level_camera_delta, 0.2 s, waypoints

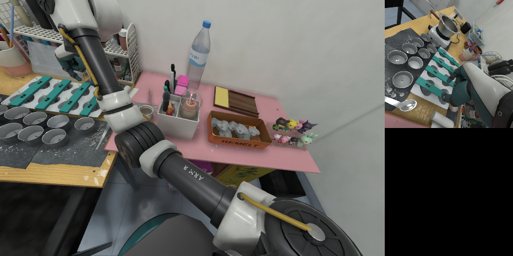R -293 309 386, -1 100 7, -100 -1 5, 16, tips 15 25 124, 16 69 125, 6 44 74, -10 40 66, -22 40 59. Base. Head -38 36. Camera 430, 17 78 61, 98 -22 0

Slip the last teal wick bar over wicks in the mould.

R501494497500500500500t500500500i499500500m500500500r500500500l500500500 B500500500
